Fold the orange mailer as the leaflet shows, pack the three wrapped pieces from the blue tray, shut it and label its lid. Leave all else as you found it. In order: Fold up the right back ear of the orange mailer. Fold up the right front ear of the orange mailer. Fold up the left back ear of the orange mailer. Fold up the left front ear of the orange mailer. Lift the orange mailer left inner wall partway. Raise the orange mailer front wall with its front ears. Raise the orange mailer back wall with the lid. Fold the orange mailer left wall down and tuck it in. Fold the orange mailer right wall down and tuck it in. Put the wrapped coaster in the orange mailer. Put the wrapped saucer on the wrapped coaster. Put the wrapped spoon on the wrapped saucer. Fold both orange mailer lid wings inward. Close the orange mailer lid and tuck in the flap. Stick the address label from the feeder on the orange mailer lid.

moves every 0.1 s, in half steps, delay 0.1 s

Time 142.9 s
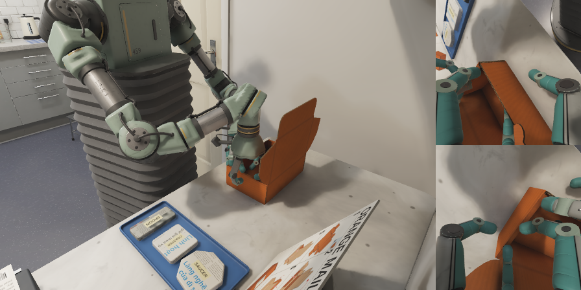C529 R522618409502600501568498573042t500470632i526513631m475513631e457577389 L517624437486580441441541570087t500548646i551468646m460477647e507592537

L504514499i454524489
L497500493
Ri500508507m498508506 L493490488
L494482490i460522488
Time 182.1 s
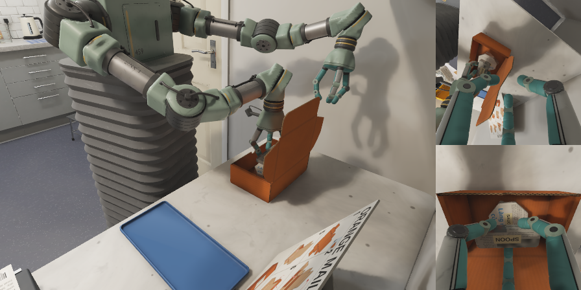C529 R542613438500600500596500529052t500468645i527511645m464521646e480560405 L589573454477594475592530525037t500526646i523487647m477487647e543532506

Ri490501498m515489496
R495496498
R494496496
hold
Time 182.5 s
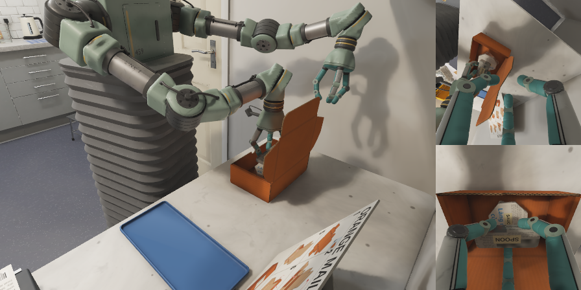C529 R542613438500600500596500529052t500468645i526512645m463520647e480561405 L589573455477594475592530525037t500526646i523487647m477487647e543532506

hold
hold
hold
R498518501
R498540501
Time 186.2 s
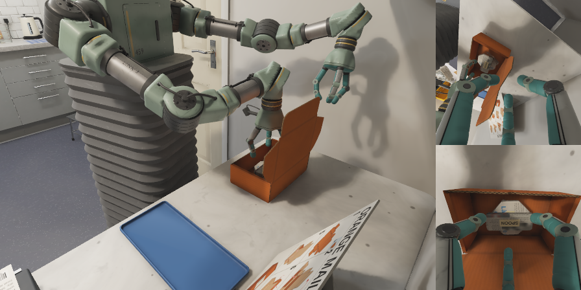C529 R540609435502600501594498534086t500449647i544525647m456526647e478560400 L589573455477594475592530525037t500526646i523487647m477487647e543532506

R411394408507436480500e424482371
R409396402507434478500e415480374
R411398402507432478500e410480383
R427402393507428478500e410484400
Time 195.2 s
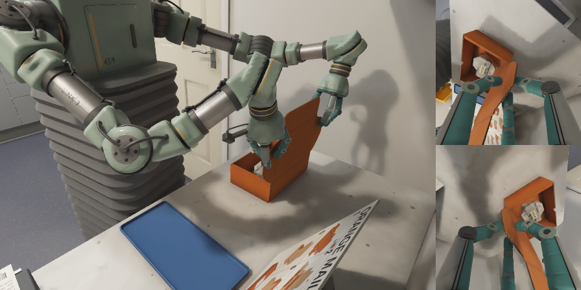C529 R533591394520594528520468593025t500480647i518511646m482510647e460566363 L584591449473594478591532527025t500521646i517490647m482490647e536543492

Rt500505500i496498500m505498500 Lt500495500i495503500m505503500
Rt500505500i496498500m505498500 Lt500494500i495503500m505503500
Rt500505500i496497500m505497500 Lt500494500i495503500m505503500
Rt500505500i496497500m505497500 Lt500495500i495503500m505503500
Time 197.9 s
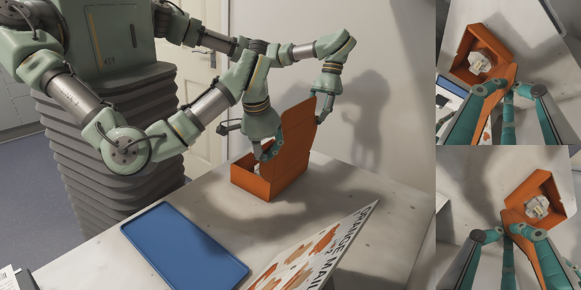C529 R532591396524595521543470585000t500493646i510504646m495503646e459567362 L582590451482595475582529550000t500507646i509496647m495498646e534548502

R489496517497548503500e507498508 L478496504503454497500
R489494517498548505500e509494507 L478496504503452497500
R490494519500548504500 L477496502504452499500
R491494521500546504500 L477494500504452499500
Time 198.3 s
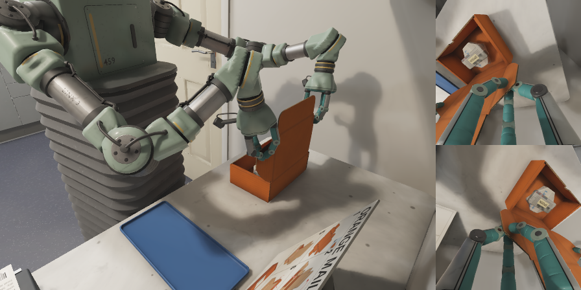C529 R530591398526596512564473572000t500492646i510503646m496503645e459567363 L580590452490596473568526569000t500508646i509497647m495498645e532550510

R493494522499546503500 L476496499504454499500
R495494521499546503500 L475496497504454499500
R495494521500548504500 L475496497502454499500
R497494520500548504500 L474496495502454499500
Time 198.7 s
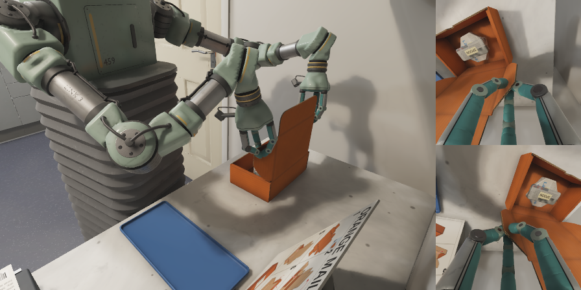C529 R530591401527596505580475555000t500492646i510503646m495502645e460565363 L577590452497596474549524584000t500508646i509496647m495499645e530551515

R499494520498548505500e523480521 L476496494504454499500
R499494520498546505500 L476496494504452499500
R499494520500546504500 L477496492504452500500
R501494519500546504500 L477496492504452500500
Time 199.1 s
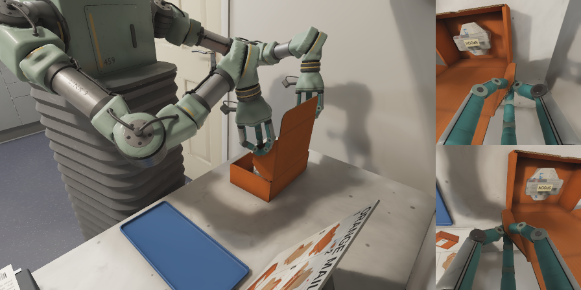C529 R530590403524597498592478533000t500492646i510504646m495502646e464562365 L575590452504597476526522594000t500508646i508496647m494499646e529551519

R502494521500548504500 L477496492504454500500
R503494518500548504500 L479494491504454500500
R505494518500548504500 L479494489504454499500e503500490
R506494517499546503500 L480494488504454499500
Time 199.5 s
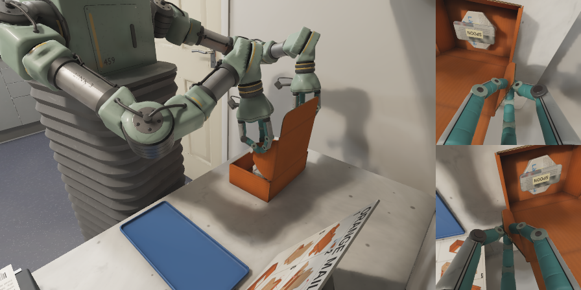C529 R530590406521597492598480509000t500492646i509504646m495502646e467557367 L572590451510597480502520598000t500508646i508496647m494499646e529550521

R506496517501546504500e524476529 L482496486504454499500
R506496517501546502500e523478532 L482496486504454500500
R508496514501546504500e523478532 L483496485503454501500
R506496515501546502500e520478529 L483496485503454501500
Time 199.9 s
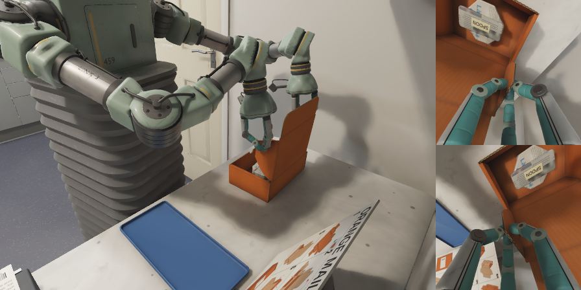C529 R532590408517598487597482485000t500493646i509504646m495502646e471553370 L570590450515598485478518596000t500508646i508496647m494499646e530549520

R498500518497536493500 L479500495492464497500
R486504520493524481500 L472506506482476492500
R473510525488510470500 L469512519472490487500i478513484
R466516528486502463500 L465518526466498483500
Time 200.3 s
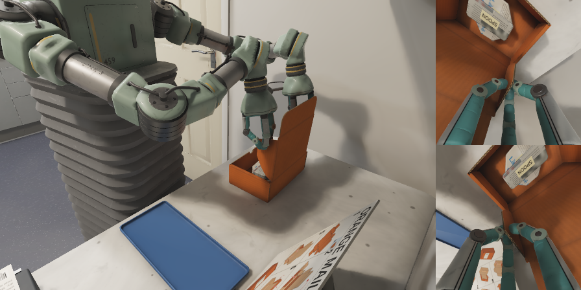C529 R532591411518597482592477468000t500493646i509504646m495502646e473551373 L567591449519597483461523589000t500508646i508495647m494499646e529549521

R464520529484496459500 L466522528462504480500
R463524527482494458500e468560501 L466526528459506477500
R465526526482492458500 L468530527459510477500i478514484
R466530524482490458500 L470532527461512477500m520509486
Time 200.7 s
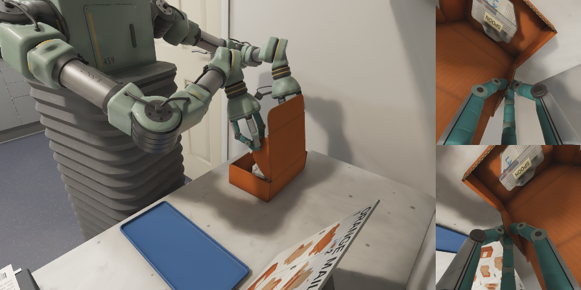C529 R527594415538589474585455473000t500493646i509504646m495502646e470557372 L563593453529589464465544583000t500508646i508495647m494499646e520554535

R467530521480486460500t500515491i480490486 L473534525463514476500
R469532519480482465500 L477536524467518474500
R469532514480478469500 L482538524471524475500
R472532511477474473500 L485536523475528473500e437504554
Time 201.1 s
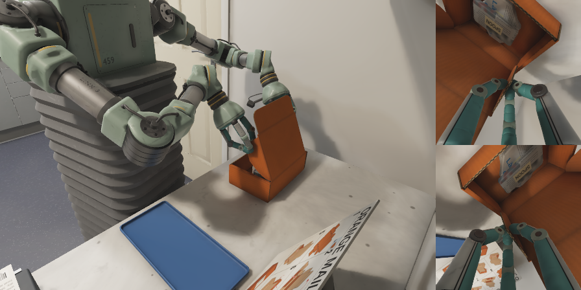C529 R523598418557576468575436484000t500493646i509505646m494502646e464566373 L559598457536576446477563574000t500508646i508495647m494499646e508557550

R475528508479474478500 L491534521481528473500
R481524505480476482500 L494530517484524476500
R486516503485482489500 L496522512491518482500
hold
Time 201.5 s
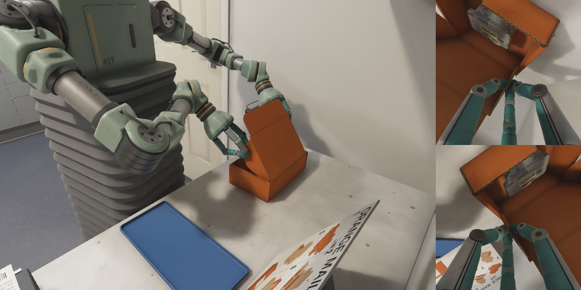C529 R520603419570564468568427501000t500493646i509505646m494502646e461569371 L558602460537564433496573568000t500508646i508495647m493500646e499556558

hold
hold
hold
hold
Ri480489487
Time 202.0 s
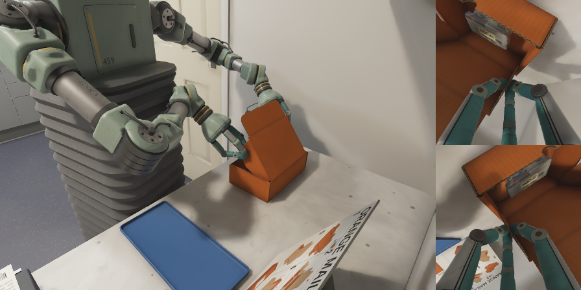C529 R520603420572562469567426506000t500493646i510505646m494502646e461569370 L558603461537562431501574567000t500508646i508495647m494500646e498556560

Rt500508495i486493491m512495491
Rt500493499i501501497m497504498
Rt500482501i512507500m485510501
Rt500481502i514509501m483511502 L497504499
R497498499t500484502i513508502m485510503
Rt500494500i506504501m493505501
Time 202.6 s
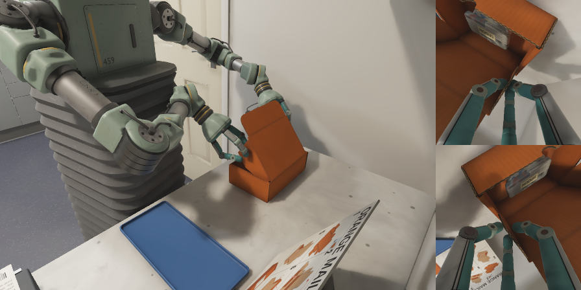C529 R520604420572562469567426506025t500478646i518510646m483509646e461569370 L558603461537562431501574567000t500508646i508495648m494499646e498556560

Rt500499500m498502500
Rt500502500
Ri499500500
R496496500
R484486504
R468474506e490516506
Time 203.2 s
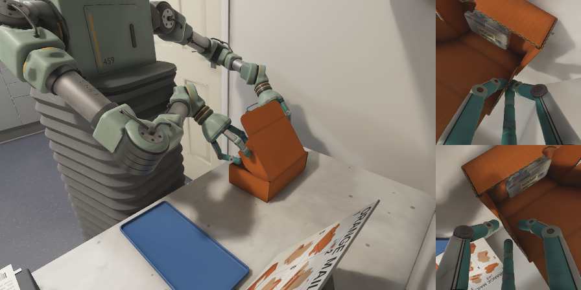C529 R520604420572562469567426506038t500473647i523514647m477514647e461569370 L558603461537562431501574567000t500508646i508495648m494499646e498556560

R444462498
R424458486504498499500
R426454475518492497500
R439452470537484496500
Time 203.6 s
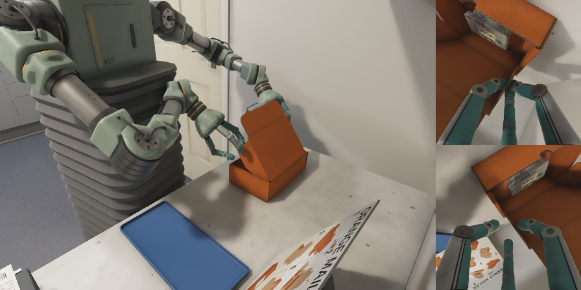C529 R513599420572563469567426506037t500473647i523514647m477514647e457573370 L558603461537562431501574567000t500508646i508495648m494499646e498556560

R465452471556476495500e467442369
R485454478565472496500e444448361
R499456485571468496500e409474370
R506456489575464495500e379502388
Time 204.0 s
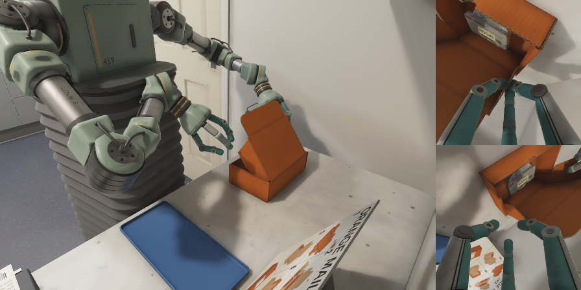C529 R506593416574566492566425494037t500473647i523514647m477514647e451570354 L558603461537562431501574567000t500508646i508495648m494499646e498556560

R509456490579462493500e361520408
R512454487580462491500e357530429 Li477513484
R513454484582462490500e369522443
R513454484584464491500
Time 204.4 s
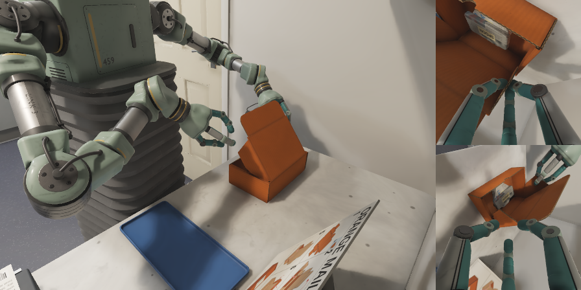C529 R507588416573561531568430477037t500473647i523514647m477514647e432571338 L558603461537562431501574567000t500508646i508495648m494499646e498556560

R522456491576470490500
R536462510561478491500
R548472529542486492500
R549484543
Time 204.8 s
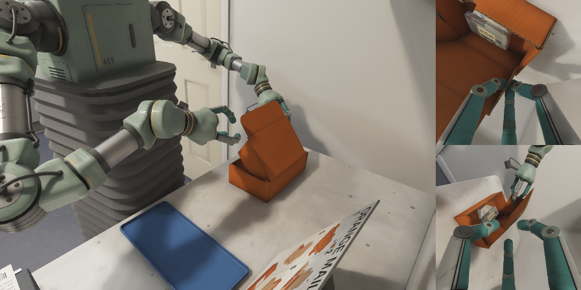C529 R510581416567539564570439464037t500473647i523514647m477514647e420570332 L558603461537562431501574567000t500508646i508495648m494499646e498556560

R547492548
R540496547
R530498538
hold
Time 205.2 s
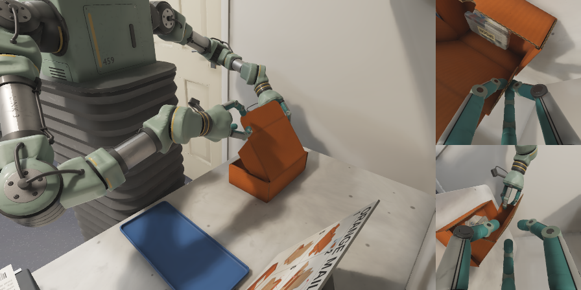C529 R518580423565531570571442460037t500473647i523514647m477514647e427571336 L558603461537562431501574567000t500508646i508495648m494499646e498556560

R506498510
hold
hold
hold
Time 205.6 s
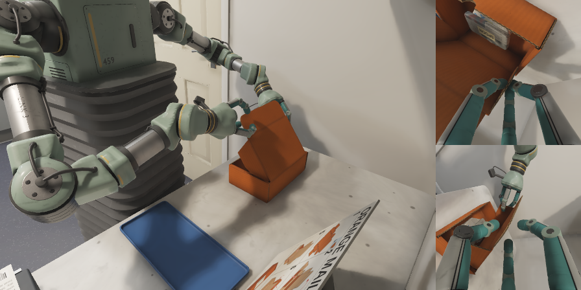C529 R520580426565531570571442460037t500473647i523514647m477514647e430572339 L558603461537562431501574567000t500508646i508495648m494499646e498556560

hold
hold
R498498501
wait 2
R496500500t500506500i496497500m504497500
hold
R496500500t500506500i495497500m504497500
Rt500506500i495497500m505498500
